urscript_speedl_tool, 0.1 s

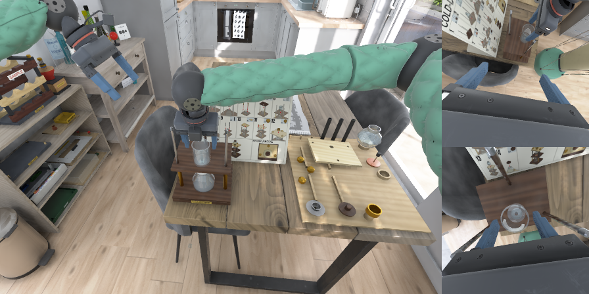R -60 428 501, 2 96 26, 100 0 -8, 72. L -265 269 566, 53 85 -6, -10 -1 -100, 110. Base. Camera 648, 0 66 75, 100 0 0

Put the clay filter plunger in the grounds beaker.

speedl(in_tool([0.005, 0.014, -0.186, 0.00, 0.00, 0.00]), a=5) # right
rq_move(89) # right
speedl(in_tool([0.000, 0.000, 0.000, 0.00, 0.00, 0.00]), a=5) # left
rq_move(0) # left
set_base([0.000, 0.000, 0.00])
